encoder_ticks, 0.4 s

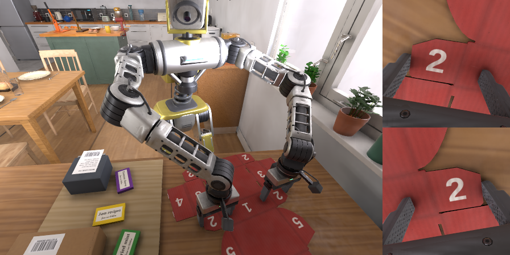R joints 88 16 -121 69 -78 58 -128, 518 -102 15, 0 4 -100, -5 -100 -4, 90. L joints 75 23 -98 66 84 -71 42, 528 133 15, -1 -3 -100, -4 -100 3, 90. Torso joints 412. Base. Camera 738 -285 564, -74 32 -59, 39 92 1
3045,2234,676,2827,1156,2713,593,90,2906,2311,937,2802,3008,1235,2529,90,412,0,0,2048

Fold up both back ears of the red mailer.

3074,2240,694,2848,1171,2734,598,85,2929,2317,955,2832,3021,1211,2545,85,412,0,0,2048
